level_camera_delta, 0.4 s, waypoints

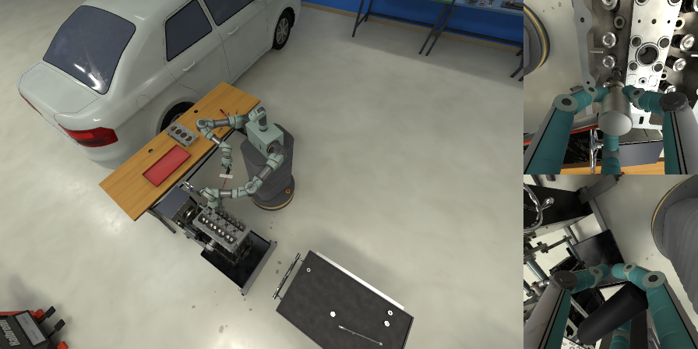R -445 1615 1003, -21 97 -14, 98 21 -1, 22, tips 0 -10 146, 9 5 147, -11 34 148. L -482 1553 604, -6 99 -8, -6 -9 -99, 15, tips 0 24 145, 12 -3 146, -8 -5 145. Base. Camera 2515, -7 87 49, 100 9 0

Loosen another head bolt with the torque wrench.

R455497503499497499483t500501500i498499499m519437477 L501500499500492500512t499465477i470521472m527526471 B500500500
